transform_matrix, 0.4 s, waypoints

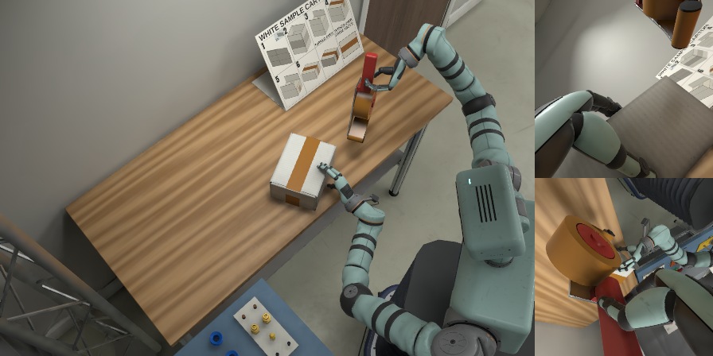R 492 -442 317, 94 18 -28, -32 71 -63, 0, tips 38 36 99, 13 50 106, 3 39 101. L 535 -233 65, 81 -38 -45, -41 19 -89, 78, tips 13 6 105, 18 -85 105, 3 -85 105. Base. Camera 387 535 1419, 21 -45 -87, -93 -36 -4
right matrix: -0.086 -0.319 0.944 0.492 -0.681 0.710 0.178 -0.442 -0.727 -0.628 -0.278 0.317; gripper: 0.000; thumb: 0.038 0.036 0.099; index: 0.013 0.050 0.106; middle: 0.003 0.039 0.101
left matrix: -0.423 -0.411 0.808 0.535 -0.906 0.190 -0.378 -0.233 0.002 -0.892 -0.452 0.065; gripper: 0.078; thumb: 0.013 0.006 0.105; index: 0.018 -0.085 0.105; middle: 0.003 -0.085 0.105
base: 0.000 0.000 0.000

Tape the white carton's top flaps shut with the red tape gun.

right matrix: -0.092 -0.324 0.942 0.485 -0.682 0.710 0.178 -0.449 -0.726 -0.625 -0.286 0.273; thumb: 0.027 0.053 0.092; index: 0.016 0.033 0.100; middle: 0.004 0.038 0.100
left matrix: -0.424 -0.421 0.802 0.536 -0.906 0.194 -0.377 -0.233 0.003 -0.886 -0.464 0.060; gripper: 0.063; thumb: 0.013 0.006 0.104; index: 0.018 -0.073 0.108; middle: 0.003 -0.074 0.105
